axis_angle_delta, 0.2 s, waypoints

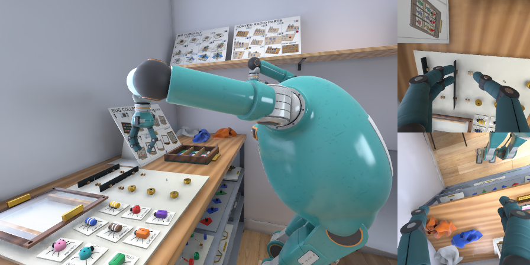R 291 -358 245, 0 0 -100, 0 100 0, 126, tips 0 -75 146, 12 74 147, -12 74 147. L 546 285 107, 9 1 -100, -98 -20 -9, 34, tips 0 26 145, 12 -25 147, -12 -25 147. Base. Camera -43 822 299, 51 -84 -17, -86 -52 -3

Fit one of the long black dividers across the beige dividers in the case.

right position: 0.0 0.0 0.0
left position: 1.4 4.5 -1.0; rotation: 0.84 -0.53 0.15 0.3; gripper: 3.4; thumb: 0.0 0.0 0.0; index: 0.0 0.0 0.0; middle: 0.0 0.0 0.0
base: 0.0 0.0 0.0
